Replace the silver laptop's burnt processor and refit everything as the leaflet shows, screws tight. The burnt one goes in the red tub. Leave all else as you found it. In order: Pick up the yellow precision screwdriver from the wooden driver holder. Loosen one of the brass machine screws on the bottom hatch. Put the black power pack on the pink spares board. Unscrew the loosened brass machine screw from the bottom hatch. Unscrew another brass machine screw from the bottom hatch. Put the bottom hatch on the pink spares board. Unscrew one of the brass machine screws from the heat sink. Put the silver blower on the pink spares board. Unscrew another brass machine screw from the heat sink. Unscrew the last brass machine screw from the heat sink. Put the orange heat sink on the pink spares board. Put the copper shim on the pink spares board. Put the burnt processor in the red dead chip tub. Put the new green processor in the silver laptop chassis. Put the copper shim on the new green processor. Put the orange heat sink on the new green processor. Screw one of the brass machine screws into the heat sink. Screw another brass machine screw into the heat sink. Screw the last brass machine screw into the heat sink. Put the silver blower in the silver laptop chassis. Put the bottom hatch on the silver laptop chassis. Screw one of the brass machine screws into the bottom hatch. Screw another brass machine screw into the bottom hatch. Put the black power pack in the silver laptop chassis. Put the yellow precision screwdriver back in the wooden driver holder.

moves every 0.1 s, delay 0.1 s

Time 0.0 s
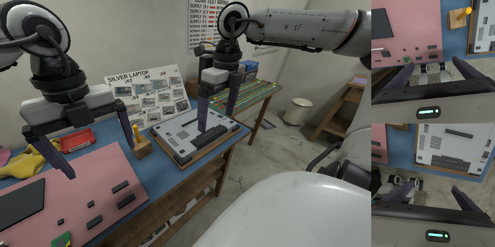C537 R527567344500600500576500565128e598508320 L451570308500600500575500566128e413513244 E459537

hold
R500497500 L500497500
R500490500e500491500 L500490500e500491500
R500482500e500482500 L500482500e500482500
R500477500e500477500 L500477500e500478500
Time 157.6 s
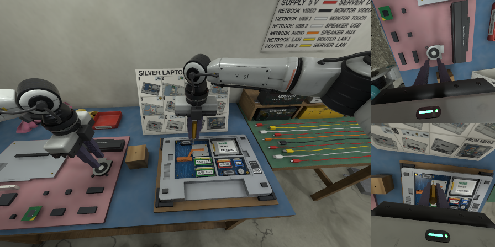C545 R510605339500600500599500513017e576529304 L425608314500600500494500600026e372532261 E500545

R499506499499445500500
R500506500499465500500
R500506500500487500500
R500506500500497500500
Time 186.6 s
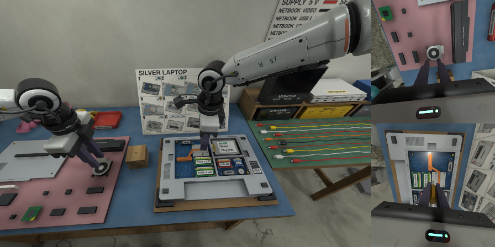C545 R518605327500600500504500600017e575500295 L425608314500600500495500600026e372532261 E500545

R501505500500443500500
R501505500500442501500
R501505500500441501500
R501505500500441501500
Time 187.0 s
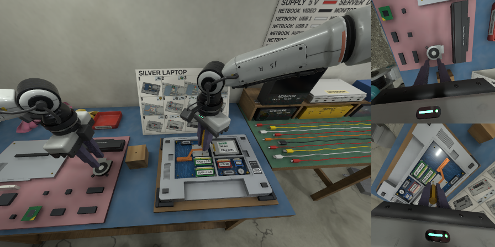C545 R518605327500600500434500575017e579505297 L425608314500600500495500600026e372532261 E500545

R501505501500441500500
R501505501500441500500e506511503
R501505501500441501500e506510502
R500505501500440501500
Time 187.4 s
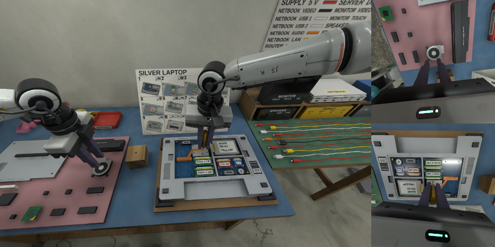C545 R519605327501600500400501497017e582510298 L425608314500600500494500600026e372532261 E500545

R500505501500440501500
R500505501500441501500
R500505501500441501500
R499505501500441501500e504510502
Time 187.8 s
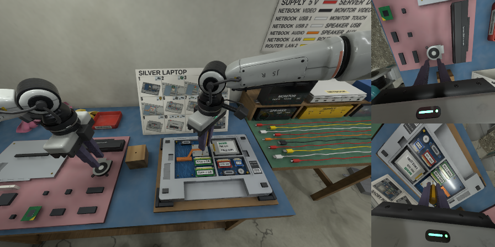C545 R519604327501600500439501421017e584515299 L425608314500600500494500600026e372532261 E500545

R499505502499441501500e504508501
R499505501499441501500e505510501
R499505501500441501500e505511501
R499505501500441501500e504510501
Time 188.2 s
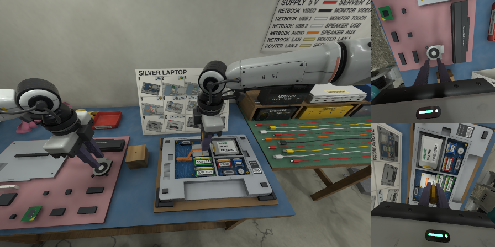C545 R519604327501600500522500402017e585518299 L425608314500600500494500600026e372532261 E500545

R499505501499440501500e504509501
R498505500499440501500e501509502
R498505500499441501500e501510502
R498505500500441501500e502508501
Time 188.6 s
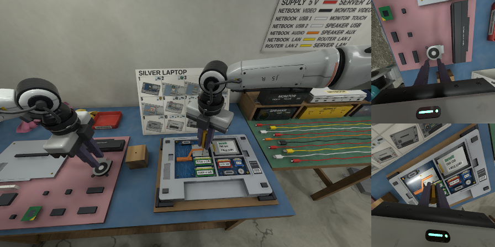C545 R519605328501600500589499455017e586521300 L425608314500600500495500600026e372532261 E500545

R499505499500441501500
R499505499500441501500
R499505499499441500500
R499505499499445500500
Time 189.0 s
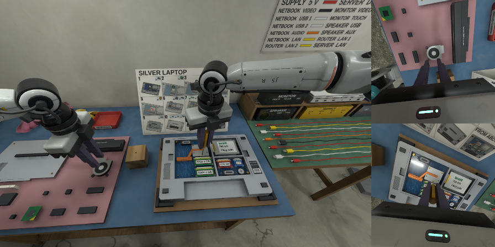C545 R519604328500600501592500540017e587523300 L425608314500600500494500600026e372532261 E500545

R500505500499465500500
R500505500
R500505500500497500500
hold
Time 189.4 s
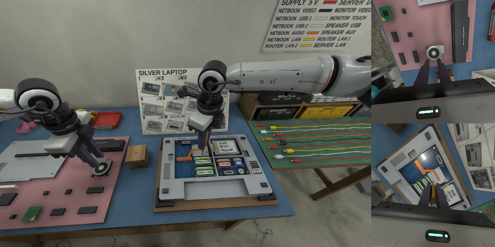C545 R518604328500600500559500580017e587525301 L425608314500600500494500600026e372532261 E500545

hold
R500500500
R500495500500504501500
R501494500500524501500e502492498
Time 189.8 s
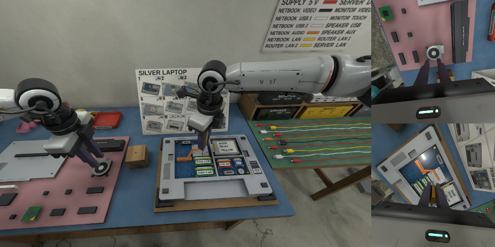C545 R518604327500600500559500581017e587525300 L425608314500600500494500600026e372532261 E500545

R501497500500546500500
R501500500500556500500
R500500501500558500500
R501500501500558500500e498493499
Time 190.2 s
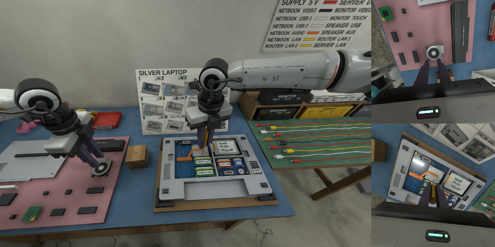C545 R519603327500600500597500525017e587523300 L425608314500600500494500600026e372532261 E500545

R501500500500558500500
R500499500500558500500
R500500499500558500500
R500500499500558500500e499491498
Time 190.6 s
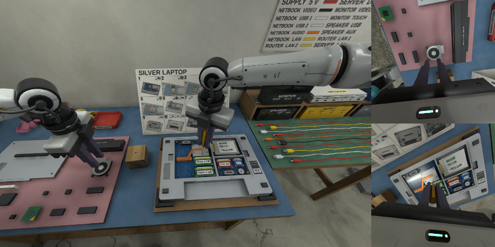C545 R519603328500600500581500442017e587520299 L425608314500600500495500600026e372532261 E500545

R501500499500558500500
R500500500500558500500
R500500499500558500500e498491498
R500500500501558500500
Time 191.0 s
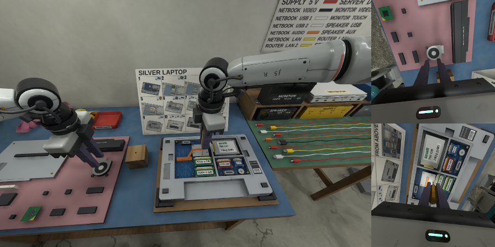C545 R519603327500600500507499400017e586517299 L425608314500600500494500600026e372532261 E500545

R500500499501558500500
R500500499500558500500e496490498
R500500499500558500500
R499499500500558500500
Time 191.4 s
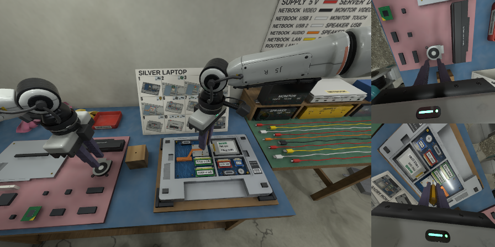C545 R519603327500600500427500431017e584513298 L425608314500600500494500600026e372532261 E500545

R499500500500558500500
R499500500500558500500e493487497
R499500500500558500500
R499500500500558500500
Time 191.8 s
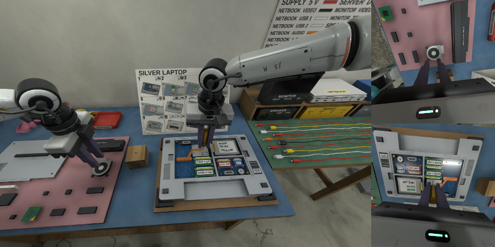C545 R519603327500600500401500512017e582508297 L425608314500600500494500600026e372532261 E500545

R500500500500558500500
R500499500500558500500
R499500500500558499500e487485495
R500501501500558499500
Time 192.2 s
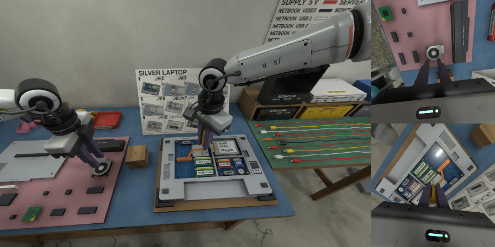C545 R518603327500600500446500584017e579503296 L425608314500600500494500600026e372532261 E500545

R500502501500554500500
R500504501500533500500
R500505500500508500500
R500505499500478500500
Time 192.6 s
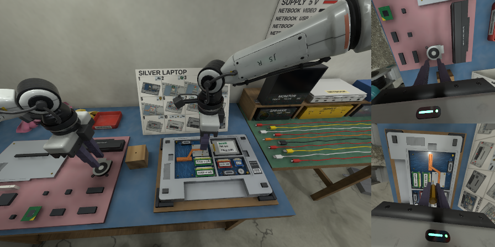C545 R518604327500600500505500600017e574498294 L425608314500600500495500600026e372532261 E500545

R500505499500453500500
R501505500500443500500
R501505500500441501500
R501505500500441501500
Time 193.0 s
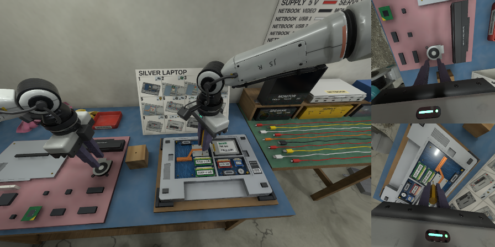C545 R518605327501600500442500581017e577502296 L425608314500600500495500600026e372532261 E500545

R501505500500441500500
R501505501500441500500e507512503
R501505501500440501500e507512503
R501505501500440501500e508513503
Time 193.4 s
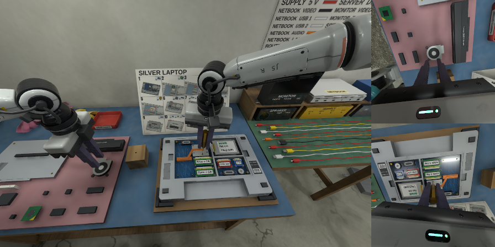C545 R519604327501600500402501518017e581507297 L425608314500600500494500600026e372532261 E500545

R500505501500441501500e507513503
R500505501500441501500e506513503
R500505501500441501500e506513503
R500505502500441501500e507512502
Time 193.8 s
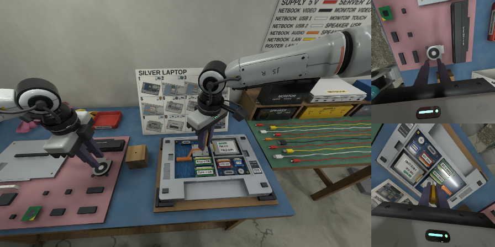C545 R519604327501600500431500428017e583512298 L425608314500600500494500600026e372532261 E500545

R499505502500441501500e506512502
R499505501500440501500e505512502
R499505501500440501500e504511502
R499505501499441501500e504511502
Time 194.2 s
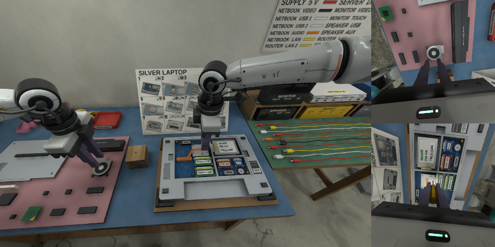C545 R519604327501600500512500401017e585516299 L425608314500600500494500600026e372532261 E500545

R499505501499441501500e503511502
R499505501499441501500e504510501
R499505500500441501500e504510501
R499505500500441501500e503509501
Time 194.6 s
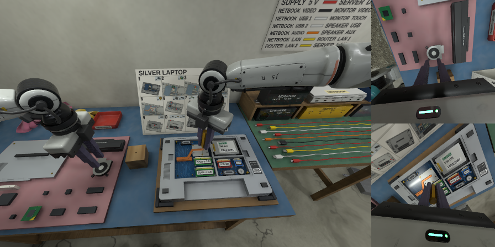C545 R519604328501600500584500445017e586519300 L425608314500600500494500600026e372532261 E500545

R499505500499440500500e500509502
R499505500499440500500e500509502
R499505499500441500500e502508501
R499505499500441501500e502508501
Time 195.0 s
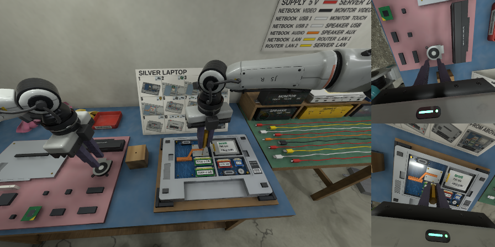C545 R519604328500600500595500530017e587522300 L425608314500600500495500600026e372532261 E500545

R500505499499445500500e501507501
R500505500499465500500
R500505500500487500500
hold
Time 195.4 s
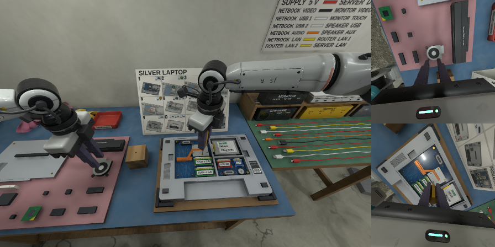C545 R518604328500600500559500580017e587524300 L425608314500600500494500600026e372532261 E500545

hold
R501499500
R501494500500503500500
R501492502500523500500
R501495503500544500500
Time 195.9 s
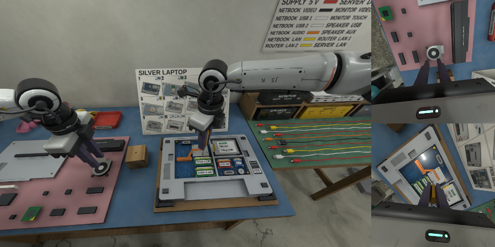C545 R519603327500600500560500580017e587523300 L425608313500600500494500600026e372532261 E500545

R501499504500553500500
R502500504500555500500e499493499
R502499504500556500500e500491498
R502499505500556500500e498493499
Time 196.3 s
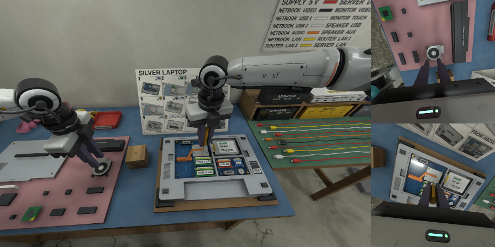C545 R519602329500600500598500518017e587521300 L425608314500600500494500600026e372532261 E500545

R501499505500555500500e498494499
R501500504500555500500e499495499
R502499504501555500500e498493499
R502499504501556500500e499492498
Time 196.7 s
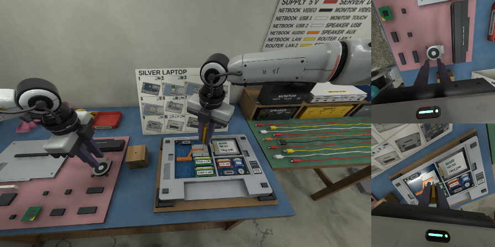C545 R520602331500600500585500447017e586518299 L425608314500600500494500600026e372532261 E500545

R502499504500556500500e497493499
R502499504500555500500e497493499
R502499504500555500500e496492499
R502500504500556500500
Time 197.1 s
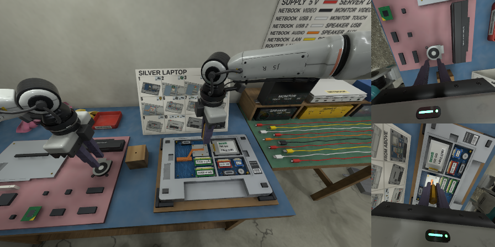C545 R521602333500600500507500400017e585515299 L425608314500600500494500600026e372532261 E500545

R501500504501556500500
R501500504501555500500
R502500503500555500500
R502499503500556500500e495489497
